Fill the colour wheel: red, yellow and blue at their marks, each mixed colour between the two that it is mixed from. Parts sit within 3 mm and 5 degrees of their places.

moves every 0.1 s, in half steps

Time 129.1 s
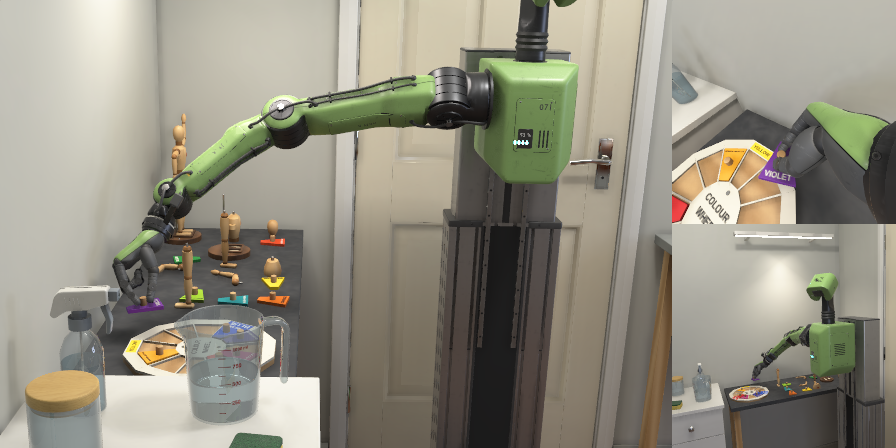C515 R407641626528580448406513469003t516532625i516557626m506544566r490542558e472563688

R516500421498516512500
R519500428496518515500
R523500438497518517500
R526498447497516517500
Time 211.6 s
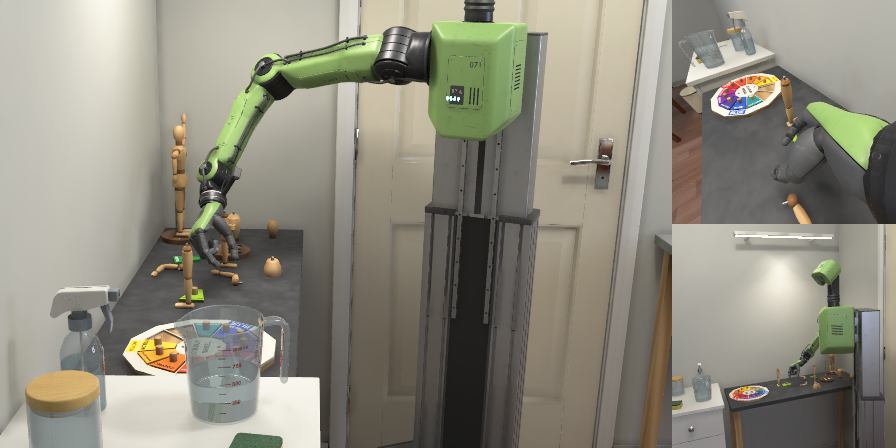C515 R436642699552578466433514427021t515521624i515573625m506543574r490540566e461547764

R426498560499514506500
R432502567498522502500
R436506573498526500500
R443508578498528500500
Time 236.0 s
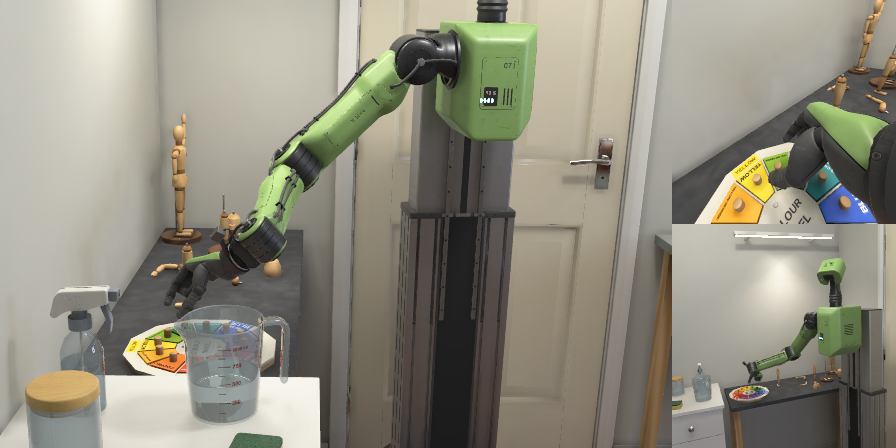C515 R425641623446579470448497586034t515513624i515580626m506544573r490540565e478587684

R535464505501490506500
R537466506501488506500m500500501
R542468510503486506500
R544470509503486504500
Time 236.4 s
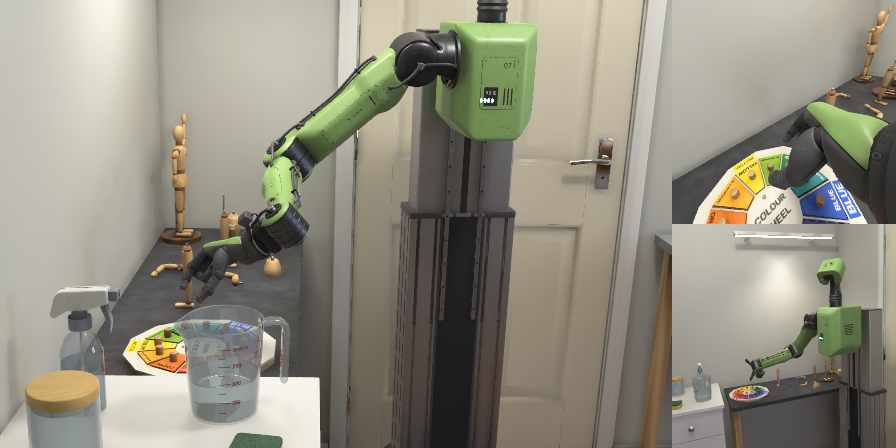C515 R434634625446577466441494580034t515513624i515580626m506544574r490540566e475584690

R548472511502484502500
R550472510502484502500
R549474513502484502500
R545478513502486500500
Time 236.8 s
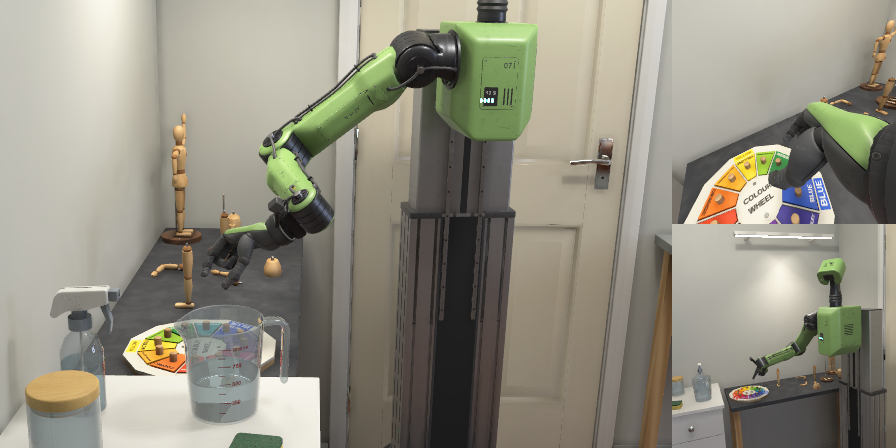C515 R445628627449577461431492572034t515513624i515580626m506544574r490540566e472581696

R536484511502488500500
R525488506502492500500
R513494504
hold
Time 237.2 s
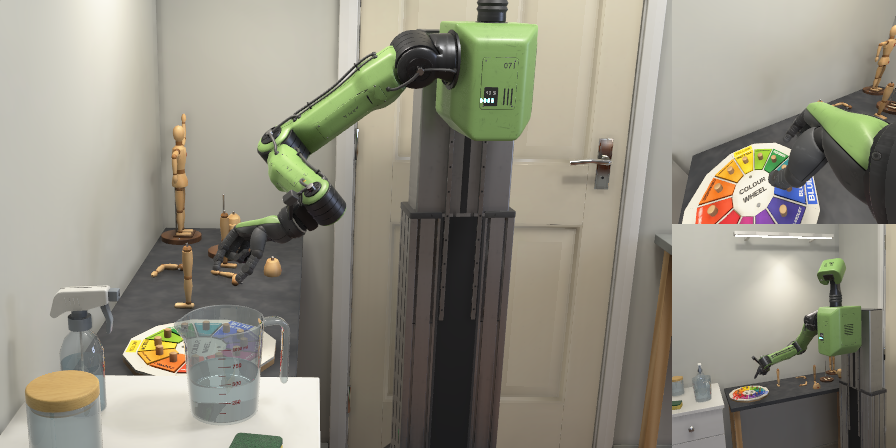C515 R449626628451577459428491569034t515513624i515580626m506544574r490540566e471580699

hold
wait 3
R502500498
hold
hold
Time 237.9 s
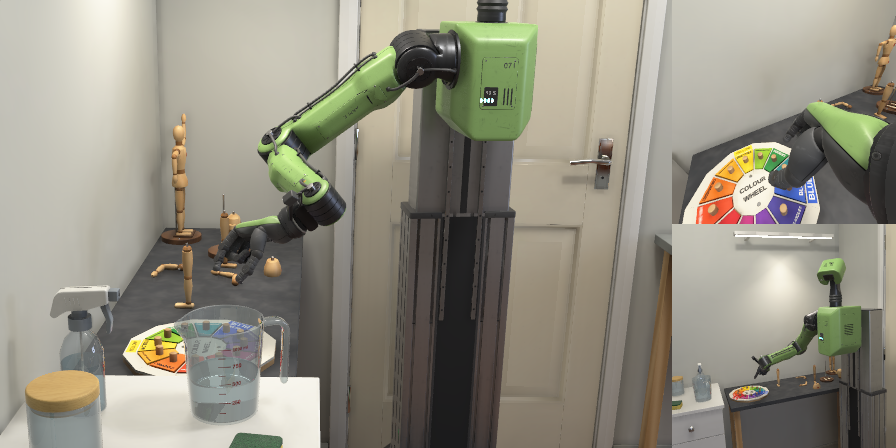C515 R450626628451577459428491569034t515513624i515580626m506544574r490540566e471580698

R500500500
hold
hold
hold
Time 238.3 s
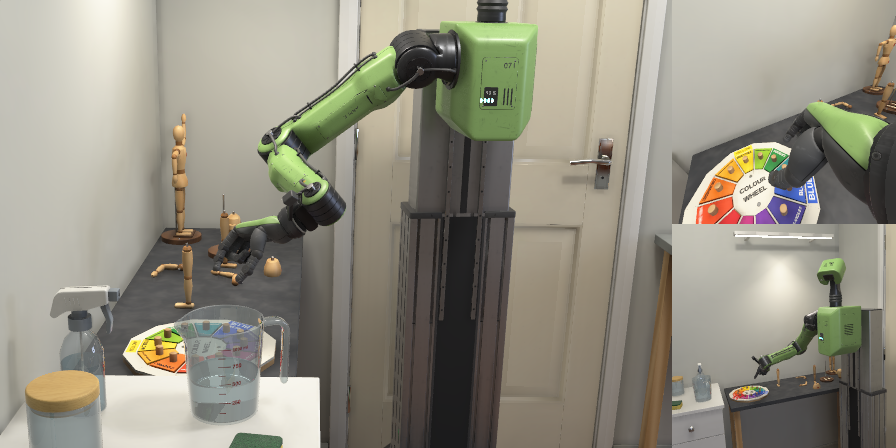C515 R450626628451577459428491569034t515513624i515580626m506544574r490540566e471580699

hold
hold
hold
hold
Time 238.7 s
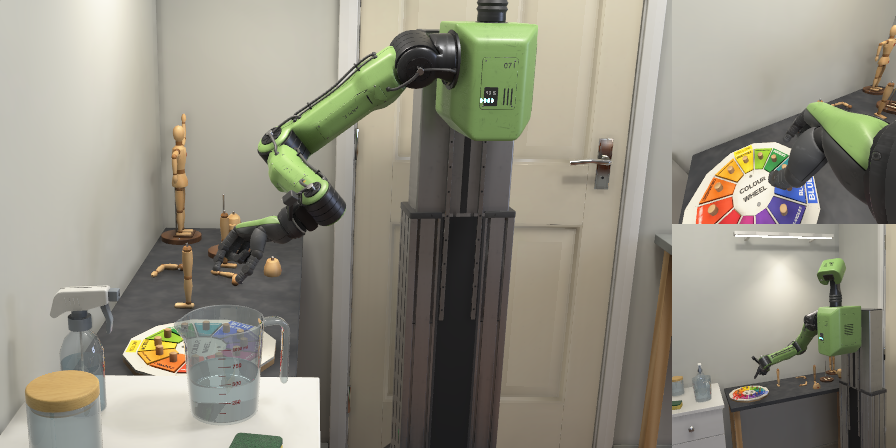C515 R449626628451577459428491569034t515513624i515580626m506544574r490540566e471580699

done
